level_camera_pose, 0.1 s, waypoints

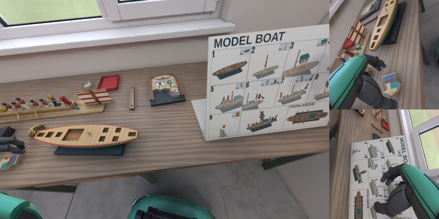R 385 119 129, 17 94 31, -86 -2 51, 49, tips 15 15 124, 24 78 125, 6 79 125, -10 41 66, -22 39 59. L -528 327 94, 0 100 0, -77 0 -63, 81, tips 15 1 124, 24 -95 126, 6 -95 125, -10 -41 66, -22 -39 60. Base. Camera 364, -5 77 63, 100 6 0
R596530282517594531414498551049t500500500i500500500m500500500r500500500l500500500 L368582274500600500423500437081t500500500i500500500m500500500r500500500l500500500 B500500500

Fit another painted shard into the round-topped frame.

R596530282516593532413497550049m500500501r500500499l501500499 L368586273500600500423500437081i500501500
